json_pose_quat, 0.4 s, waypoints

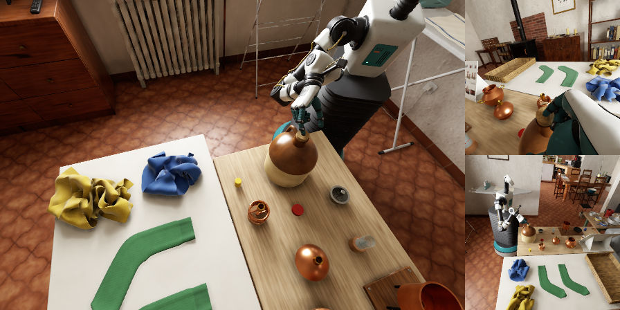R 521 -292 246, 63 42 -66, 62 -78 9, 44, tips 15 6 124, 12 86 126, 6 44 74, -10 40 66, -21 39 60. Base. Camera 1016 -521 794, -53 -3 -85, -14 99 5
{"arm": {"position": [0.521, -0.292, 0.246], "rotation": [0.096, -0.853, -0.315, -0.404], "gripper": 0.044, "thumb": [0.015, 0.006, 0.124], "index": [0.012, 0.086, 0.126], "middle": [0.006, 0.044, 0.074], "ring": [-0.010, 0.040, 0.066], "little": [-0.021, 0.039, 0.060]}, "base": [0.000, 0.000, 0.000]}

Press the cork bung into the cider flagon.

{"arm": {"position": [0.543, -0.277, 0.265], "rotation": [0.110, -0.849, -0.328, -0.400], "gripper": 0.043, "index": [0.010, 0.086, 0.124], "little": [-0.021, 0.039, 0.059]}, "base": [0.000, 0.000, -0.001]}
